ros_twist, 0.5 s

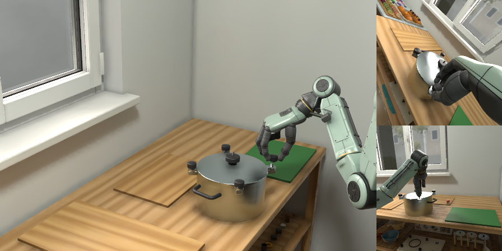R 470 -36 957, 8 8 -99, 67 73 11, 22, tips 20 33 149, 31 74 150, 8 75 150, -13 51 68. Base. Camera -448 1210 1662, 67 -64 -37, -68 -73 2

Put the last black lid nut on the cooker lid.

twist: {linear: {x: 0.002, y: 0.000, z: -0.020}, angular: {x: 0.00, y: 0.00, z: 0.00}}
gripper: {position: 0.007}
thumb: {thumb_x: 0.000, thumb_y: 0.000, thumb_z: 0.000}
index: {index_x: 0.000, index_y: 0.000, index_z: 0.000}
middle: {middle_x: 0.000, middle_y: 0.000, middle_z: 0.000}
ring: {ring_x: 0.000, ring_y: 0.000, ring_z: 0.000}
cmd_vel: {linear: {x: 0.000, y: 0.000}, angular: {z: 0.000}}
